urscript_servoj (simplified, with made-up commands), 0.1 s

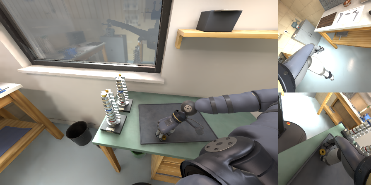R joints 23 101 -56 134 113 -35 -65, 282 -287 20, 0 0 -100, 21 98 0, 17, tips 15 31 124, 24 66 125, 6 61 124, -9 40 60, -21 40 54. L joints 131 63 -122 60 -115 103 -95, 493 672 309, 0 0 -100, 18 -98 0, 96, tips 15 12 123, 21 -104 125, 4 -107 125, -12 -107 122, -28 -104 102. Torso joints 648. Base. Head -29 39. Camera 125 -41 551, 68 -37 -63, -48 -88 0
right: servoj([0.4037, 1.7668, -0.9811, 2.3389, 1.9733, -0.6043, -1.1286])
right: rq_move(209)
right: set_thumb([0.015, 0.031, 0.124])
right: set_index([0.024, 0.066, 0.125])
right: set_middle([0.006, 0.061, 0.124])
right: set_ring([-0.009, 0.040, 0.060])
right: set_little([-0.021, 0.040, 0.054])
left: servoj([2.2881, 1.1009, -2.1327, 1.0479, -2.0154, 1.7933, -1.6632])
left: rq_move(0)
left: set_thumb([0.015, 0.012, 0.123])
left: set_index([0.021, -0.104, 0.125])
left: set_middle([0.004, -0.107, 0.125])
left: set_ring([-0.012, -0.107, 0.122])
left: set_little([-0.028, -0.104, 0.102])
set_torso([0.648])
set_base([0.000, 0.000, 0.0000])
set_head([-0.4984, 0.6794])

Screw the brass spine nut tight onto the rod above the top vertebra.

right: servoj([0.4022, 1.7659, -0.9822, 2.3382, 1.9697, -0.6036, -1.1282])
right: rq_move(247)
right: set_thumb([0.017, 0.044, 0.120])
right: set_index([0.023, 0.058, 0.123])
right: set_middle([0.006, 0.057, 0.122])
right: set_ring([-0.010, 0.041, 0.058])
right: set_little([-0.021, 0.040, 0.052])
left: servoj([2.2879, 1.0999, -2.1326, 1.0470, -2.0152, 1.7934, -1.6633])
left: set_thumb([0.015, 0.012, 0.124])
left: set_index([0.021, -0.106, 0.125])
left: set_little([-0.028, -0.105, 0.102])
set_base([0.000, 0.000, -0.0003])
set_head([-0.4970, 0.6794])
